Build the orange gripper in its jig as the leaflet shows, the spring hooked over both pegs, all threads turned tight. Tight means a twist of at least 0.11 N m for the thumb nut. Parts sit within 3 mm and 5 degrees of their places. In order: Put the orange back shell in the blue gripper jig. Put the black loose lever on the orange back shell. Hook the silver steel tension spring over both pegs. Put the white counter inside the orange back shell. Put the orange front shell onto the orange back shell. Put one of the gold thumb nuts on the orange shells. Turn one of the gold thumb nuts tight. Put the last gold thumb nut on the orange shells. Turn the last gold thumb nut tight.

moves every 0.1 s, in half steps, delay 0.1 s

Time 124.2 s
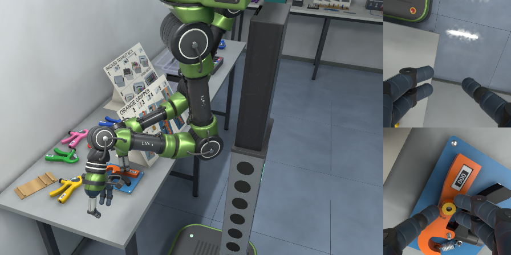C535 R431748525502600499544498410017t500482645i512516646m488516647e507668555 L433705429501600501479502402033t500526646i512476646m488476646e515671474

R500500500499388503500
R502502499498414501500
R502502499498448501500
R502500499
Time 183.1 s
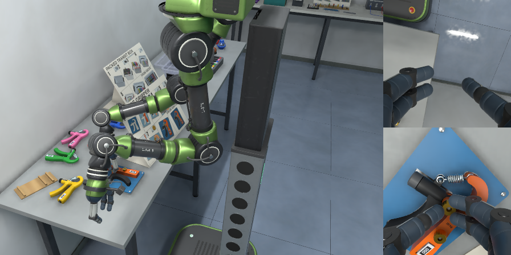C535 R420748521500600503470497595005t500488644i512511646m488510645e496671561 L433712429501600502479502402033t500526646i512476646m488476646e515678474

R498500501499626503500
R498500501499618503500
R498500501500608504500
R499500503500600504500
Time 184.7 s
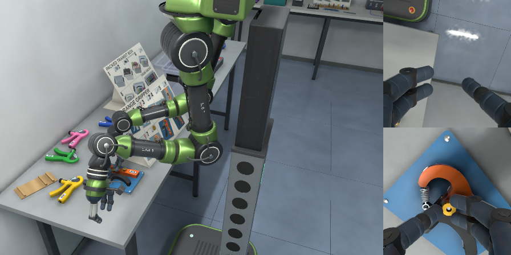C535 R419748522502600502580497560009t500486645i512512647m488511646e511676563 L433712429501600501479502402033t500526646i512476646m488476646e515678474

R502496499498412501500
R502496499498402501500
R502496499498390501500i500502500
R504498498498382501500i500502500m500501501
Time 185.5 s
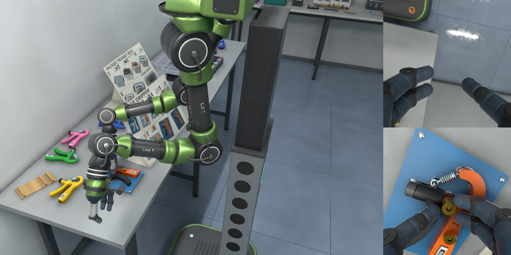C535 R420748521498600502457497590017t500483646i512516647m488516647e493670560 L433712429501600501479502402033t500526646i512476646m488476646e515678474

R505496502501362497500
R503498503502364499500
R504498505502364499500
R502498506502366499500
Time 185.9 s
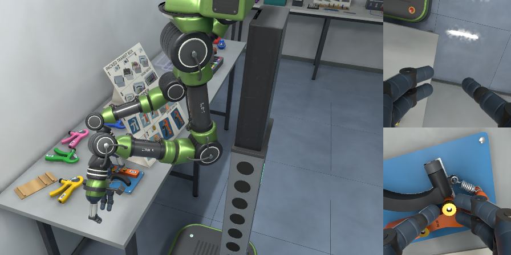C535 R420748522497600500404497529017t500482645i512517647m488517647e481662554 L433712429501600501479502402033t500526646i512476646m488476646e515678474

R502498506502366499500
R502498506502366499500
R502498506502366499500
R502496504503366501500
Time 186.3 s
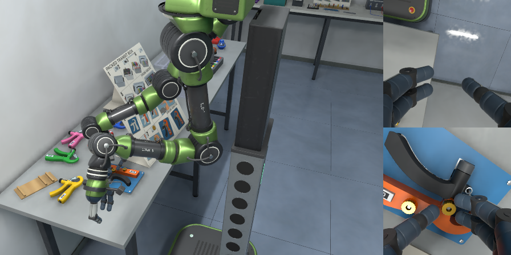C535 R420748522498600498413498451017t500482645i512517647m488517647e478658548 L433712429501600501479502402033t500526646i512476646m488476646e515678474

R500496504503366501500
R500498504503366501500
R499500503501364502500
R499500503501362502500
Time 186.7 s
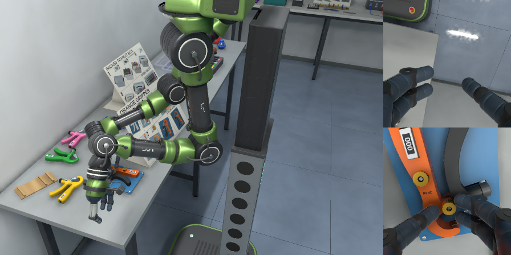C535 R419748523501600497476497403017t500482645i512517647m488517647e487663547 L433712429501600501479502402033t500526646i512476646m488476646e515678474

R499498503502362504500
R498498501502362504500
R498498501500364504500
R497498499499366503500
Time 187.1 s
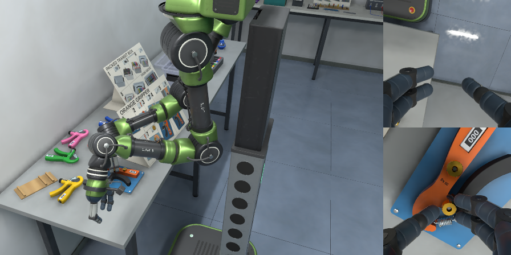C535 R419748522503600498556497417017t500482645i512517647m488517647e499671552 L433712429501600501479502402033t500526646i512476646m488476646e515678474

R499498498499372503500
R499498498499378503500
R499500498497388503500
R499500498497398503500
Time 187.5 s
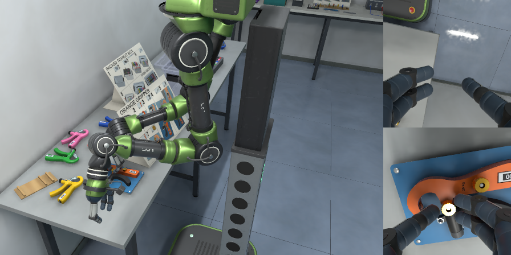C535 R419748522504600501597496478017t500482645i512517647m488517647e508675559 L433712429501600501479502402033t500526646i512476646m488476646e515678474

R502500499497412503500
R504502498498426501500
R502500499498452501500
hold
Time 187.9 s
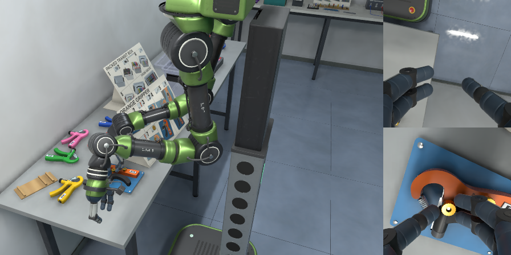C535 R419748522503600501597497524017t500482645i512517647m488517647e511676562 L433712429501600501479502402033t500526646i512476646m488476646e515678474

hold
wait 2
Rt500504500i500495500m500495500
hold
Rt500504500i500495500m500495500
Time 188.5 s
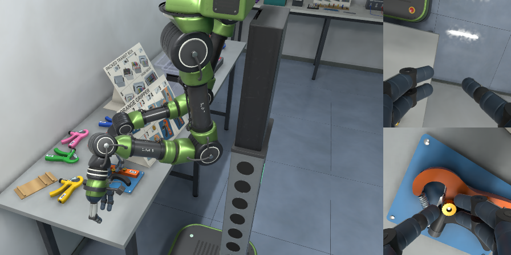C535 R419748522503600501596497527014t500484645i512515647m488515647e511676562 L433712429501600501479502402033t500526646i512476646m488476646e515678474

Rt500504500i500494500m500495500
Rt500501500i500499500m500499500
Rt500505498i500495498m500496498
Rt500510495i500492496m500492496
Rt500512494i500490495m500490495
R501498502500508500500m500491496
R501498502500524500500m500491497
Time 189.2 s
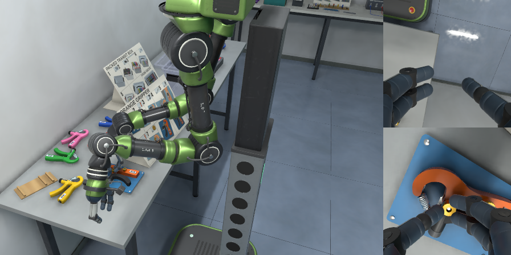C535 R419748522503600501597497526005t500489644i512510646m488511646e511676562 L433712429501600501479502402033t500526646i512476646m488476646e515678474

R501498502501544502500t500508497i500494498
R501502502501566502500t500501501i500498500m500495499
R503502503501584502500m500497499
R503502503500596500500
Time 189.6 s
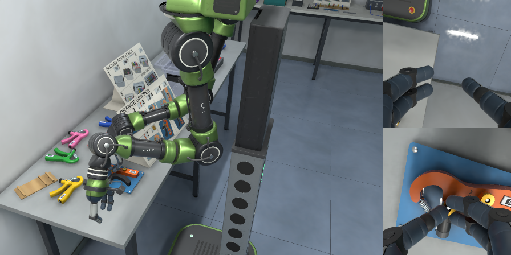C535 R419747522502600500600498492000t500493642i512508645m488510646e510676560 L433712429501600501479502402033t500526646i512476646m488476646e515678474

R503504503500606500500t500501500i500498499m500495498
R503504503500616500500t500502499i500497499
R503504503500626500500t500503499m500494498
R504504505502632499500i500496498
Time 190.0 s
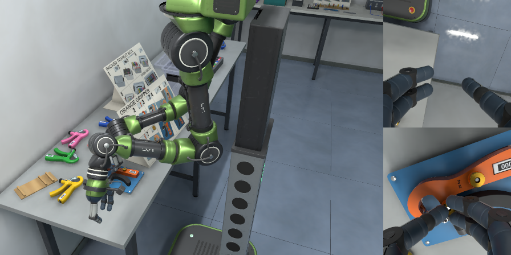C535 R419747522502600498573497431000t500493642i512507645m488510646e503673555 L433712429501600501479502402033t500526646i512476646m488476646e515678474

R506504504502634499500t500505498i500495498m500493497
R506504504502636499500
R505504502502636499500
R505504502502636499500
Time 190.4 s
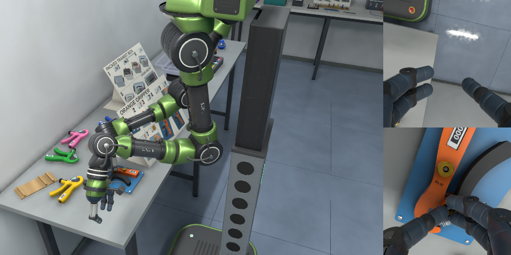C535 R419748522499600497500497400000t500493642i512507645m488510646e491666548 L433712429501600501479502402033t500526646i512476646m488476646e515678474

R505504502501634497500
R505504502499634498500
R505504502499634498500
R505504502499634498500
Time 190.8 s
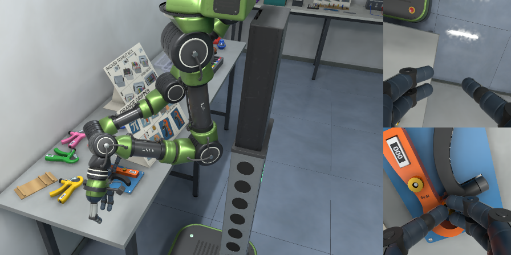C535 R420748522498600498427497431000t500493642i512507645m488510646e480659546 L433712429501600501479502402033t500526646i512476646m488476646e515678474

R504504500499632498500
R504504500499632498500
R504504500499632498500
R504504500499634498500
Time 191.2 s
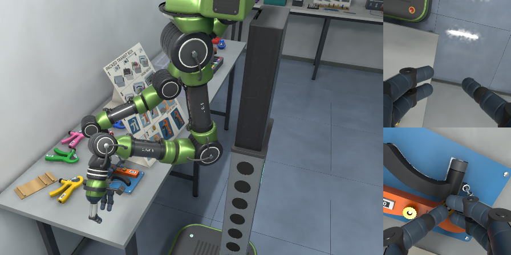C535 R420748522497600500400497504000t500493642i512507645m488510646e478659551 L433712429501600501479502402033t500526646i512476646m488476646e515678474

R504504500499634498500
R504504500500636500500
R504504500500636500500
R504504498498636501500
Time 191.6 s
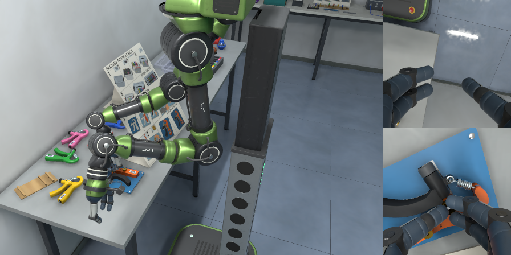C535 R419748521498600503434497575000t500493642i512507645m488510646e488667558 L433712429501600502479502402033t500526646i512476646m488476646e515678474

R502504499498636501500
R502504499498634501500
R503504501498630501500
R503504501498624501500
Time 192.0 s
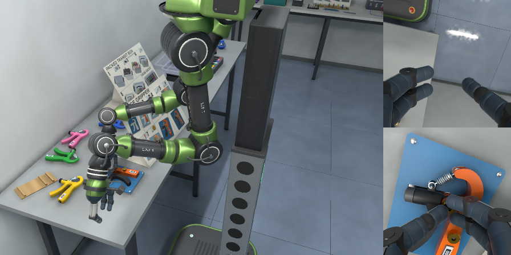C535 R419748521501600503509497600000t500493642i512508645m488510646e501673562 L433712429501600501479502402033t500526646i512476646m488476646e515678474

R503504501499614503500
R503504501499604503500
R503504501499594503500
R503506501500582500500
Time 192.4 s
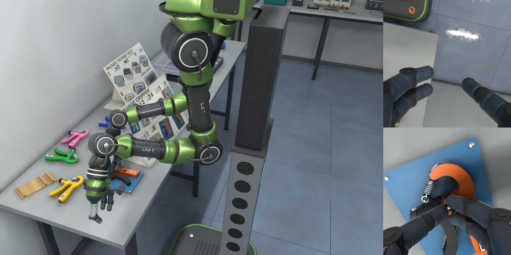C535 R419748522502600502567497574000t500493642i512508645m488510646e509676563 L433712429501600501479502402033t500526646i512476646m488476646e515678474

R503504501500562500500
R503504501500536500500
hold
hold
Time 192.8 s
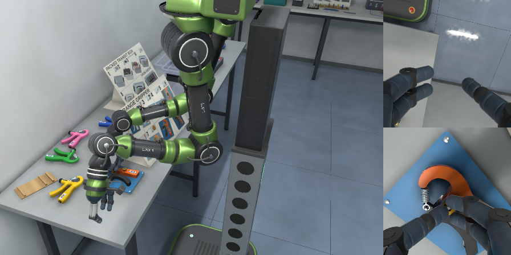C535 R419748522502600501585497553000t500493642i512508645m488510646e511676563 L433712429501600501479502402033t500526646i512476646m488476646e515678474

hold
R504504498500494500500m500492497
R504502498500484500500t500501500i500498499m500496498
R504500498500458500500t500494502i500504501m500502500
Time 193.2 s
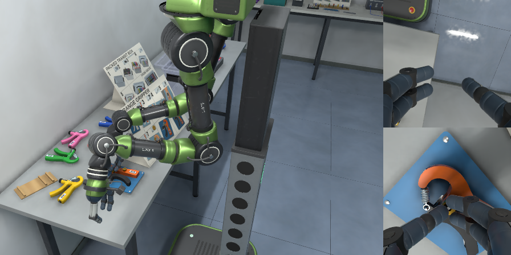C535 R419748522502600501583497555000t500493642i512508645m488510646e511676563 L433712429501600501479502402033t500526646i512476646m488476646e515678474

R504500498500432500500t500490503i500509501m500507501
R504500498498410501500t500489503i500510501m500508501
R506500498498398501500t500488504i500507501
R503498497498388501500t500491502m500503500
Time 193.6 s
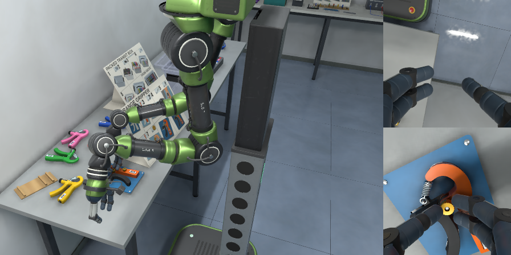C535 R419748522501600503549497587016t500483645i512516646m488516647e507675563 L433712429501600501479502402033t500526646i512476646m488476646e515678474

R504498498498378501500t500497501
R504498498498368501500t500501500
R504498500499362498500t500503499
R505496502499360498500
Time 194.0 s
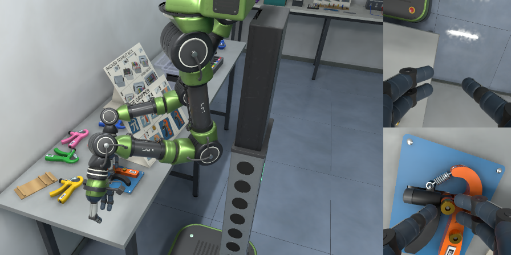C535 R419748521498600503474497596019t500481646i512517647m488517646e496671561 L433712429501600501479502402033t500526646i512476646m488476646e515678474

R505496502499360498500
R505498502499360498500
R505498502501360497500
R504496505502360499500
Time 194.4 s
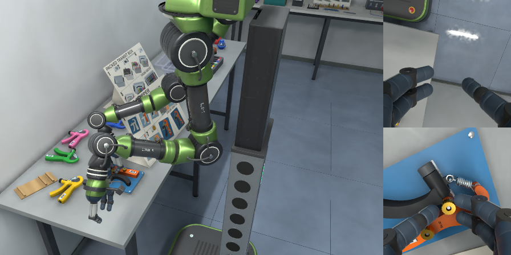C535 R420748522497600500410497544018t500482645i512517647m488517646e483663555 L433712429501600501479502402033t500526646i512476646m488476646e515678474

R504496505502360499500
R502496506502360499500
R502498506504362498500
R502498506504362500500
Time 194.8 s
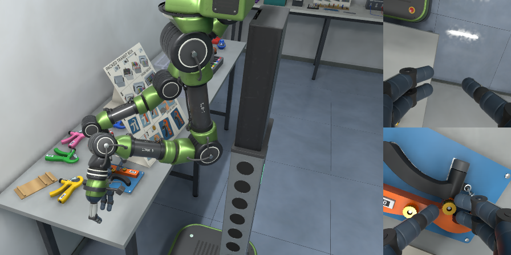C535 R420748522498600498408497462018t500482645i512517647m488517646e478658548 L433712429501600501479502402033t500526646i512476646m488476646e515678474

R500498504503362501500
R500498504501360502500
R500498504503360501500
R500498504503358503500
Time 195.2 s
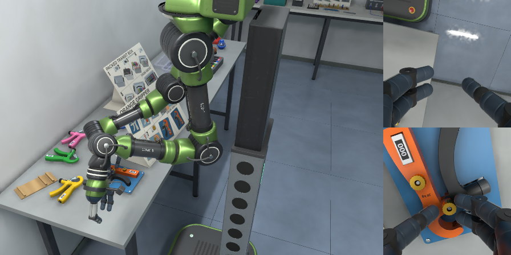C535 R420748523501600497467497406018t500482645i512517647m488517646e485662547 L433712429501600501479502402033t500526646i512476646m488476646e515678474

R499498503502358504500
R498498501500358504500
R497500499499362503500
R497502499499382503500
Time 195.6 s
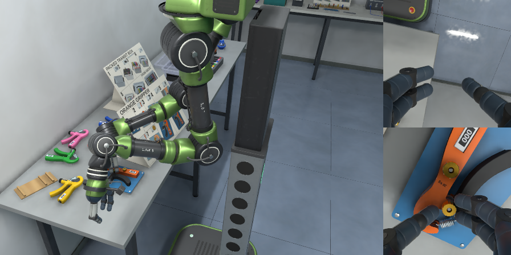C535 R419748522503600498550496413018t500482645i512517647m488517646e498670552 L433712429501600501479502402033t500526646i512476646m488476646e515678474

R498502501499410503500
R500502500500446504500
hold
hold
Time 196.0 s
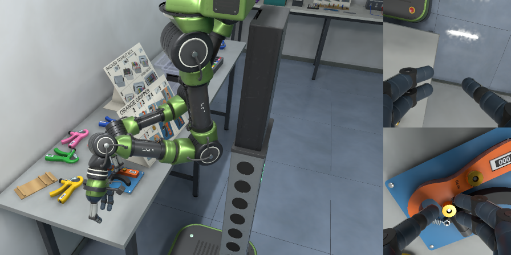C535 R419748522503600499580497441018t500482645i512517647m488517646e504673555 L433712429501600501479502402033t500526646i512476646m488476646e515678474

hold
hold
Rt500504500i500495500m500495500
hold
Rt500504500i500495500
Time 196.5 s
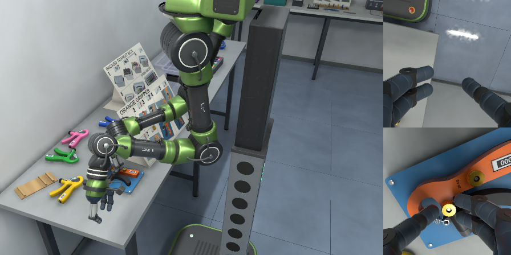C535 R419748522502600499581498441015t500483645i512515647m488515646e505674556 L433712429501600501479502402033t500526646i512476646m488476646e515678474

Rt500504500i500495500m500495500
Rt500502500i500495500m500500499
Rt500501500i500499500m500499500
Rt500510496i500492497m500492497
Rt500519491i500486493m500485494
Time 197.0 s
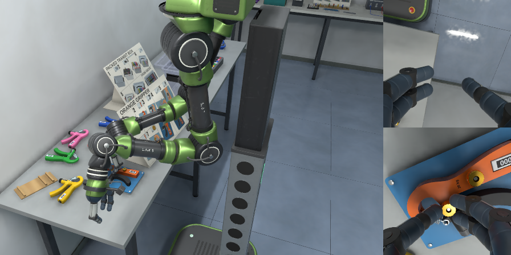C535 R419748522502600499581498441009t500486646i512511647m488513647e505674556 L433712429501600501479502402033t500526646i512476646m488476646e515678474

Rt500518491
Rt500517492i500487494m500485494
R503502501500508500500t500510495i500490496m500487495
R503502501500524500500t500510495i500490496
